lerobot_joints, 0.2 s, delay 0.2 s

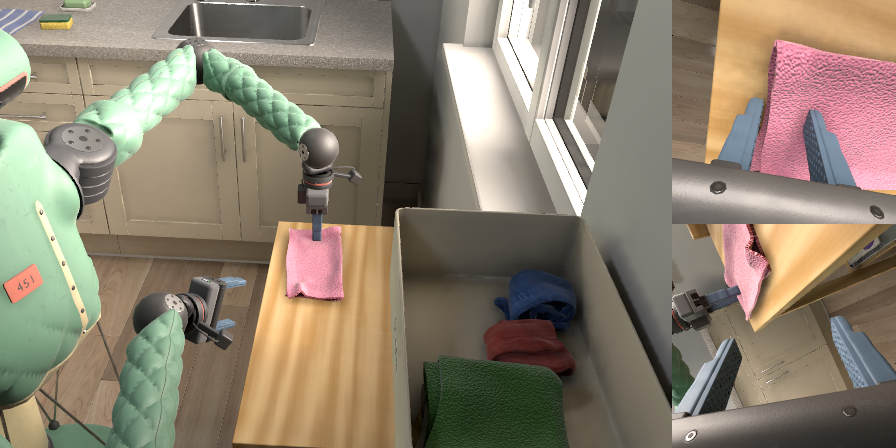R joints 83 31 -98 144 -154 44 150, 433 164 59, 21 86 -47, -11 -46 -88, 74. L joints 69 96 -73 132 91 -82 52, 489 505 16, 2 -8 -100, 28 -96 8, 35. Torso joints 463. Camera 897 -751 933, -23 79 -56, 96 29 3
{"right_j1.pos": 82.7, "right_j2.pos": 30.9, "right_j3.pos": -98.3, "right_j4.pos": 143.6, "right_j5.pos": -153.8, "right_j6.pos": 44.2, "right_j7.pos": 150.2, "right_grip.pos": 68, "left_j1.pos": 68.5, "left_j2.pos": 95.8, "left_j3.pos": -73.0, "left_j4.pos": 131.8, "left_j5.pos": 91.2, "left_j6.pos": -81.5, "left_j7.pos": 52.5, "left_grip.pos": 31, "t1.pos": 463.4}

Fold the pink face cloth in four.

{"right_j1.pos": 82.8, "right_j2.pos": 30.9, "right_j3.pos": -98.3, "right_j4.pos": 143.6, "right_j5.pos": -153.8, "right_j6.pos": 44.2, "right_j7.pos": 150.2, "right_grip.pos": 68, "left_j1.pos": 68.3, "left_j2.pos": 94.3, "left_j3.pos": -72.7, "left_j4.pos": 132.3, "left_j5.pos": 90.7, "left_j6.pos": -82.0, "left_j7.pos": 54.4, "left_grip.pos": 18, "t1.pos": 463.1}
